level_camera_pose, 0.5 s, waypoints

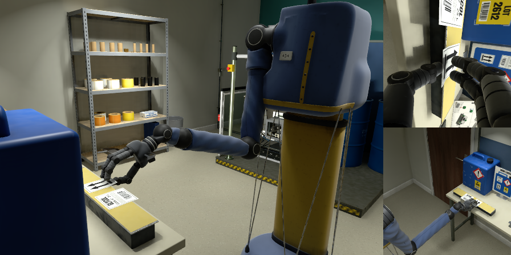R -282 420 909, -65 47 -60, -34 -89 -31, 12, tips 0 -18 176, 15 17 178, -15 16 178. Base. Camera 482, 0 25 97, 100 -1 0
R429605477435547440466411469012t500500500i500500500m500500500 B500500500

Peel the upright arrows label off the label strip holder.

R430605477435547440466412469000t500506500i500492500m500492500
